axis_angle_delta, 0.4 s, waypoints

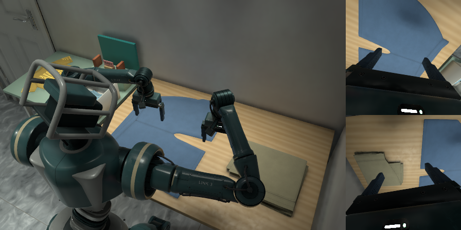R 305 -398 1069, 0 0 -100, 0 100 0, 110. L 412 -58 1016, 0 0 -100, 0 100 0, 110. Base. Camera -458 -550 1958, 66 29 -69, 34 -94 -6

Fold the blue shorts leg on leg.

right position: 0.0 0.0 0.0
left position: 0.0 0.0 0.0
base: 1.7 -0.5 0.3
